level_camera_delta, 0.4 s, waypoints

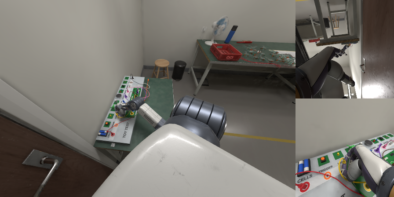R -221 623 390, -42 86 -30, -62 -2 78, 1, tips 17 34 106, 19 56 108, 7 45 64, -10 43 57, -21 41 52. L -194 695 -282, -45 -70 55, -29 -47 -83, 96, tips 15 12 123, 21 -106 124, 4 -106 125, -13 -107 122, -28 -104 102. Base. Head -55 48. Camera 1430, 0 75 66, 100 0 0

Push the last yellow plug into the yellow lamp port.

R501513500501500500499t501508496i501491495m500500499r500501499l500501499 B500500500 E501500
